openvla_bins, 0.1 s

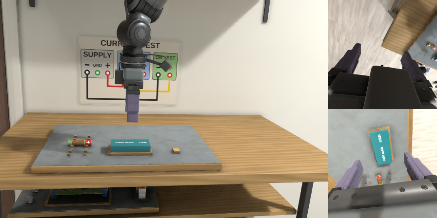R -88 9 820, -5 97 24, 16 24 -96, 94. L -524 -141 722, -6 97 24, 91 -5 41, 94. Base. Camera 1145, 6 -97 -24

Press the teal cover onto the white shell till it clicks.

done
